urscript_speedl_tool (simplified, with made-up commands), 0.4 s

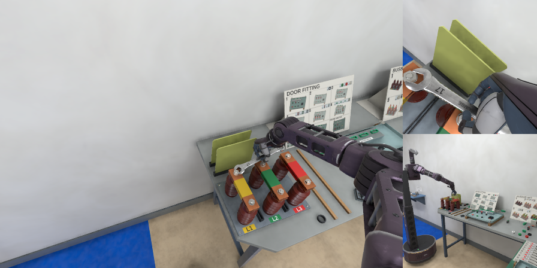R 225 634 426, 6 94 -33, -33 33 89, 5, tips 14 26 91, 15 49 90, 5 38 53, -9 36 48, -18 32 46. Base. Head -9 49. Camera 821, 0 75 66, 100 0 0

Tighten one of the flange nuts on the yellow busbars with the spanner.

speedl(in_tool([0.023, -0.005, 0.007, 0.00, 0.00, 0.00]), a=5)
rq_move(255)
set_thumb([0.000, 0.000, 0.000])
set_index([0.000, 0.000, 0.000])
set_middle([0.000, 0.000, 0.000])
set_ring([0.000, 0.000, 0.000])
set_little([0.000, 0.000, 0.000])
set_base([0.000, 0.000, 0.000])
set_head([0.00, 0.00])
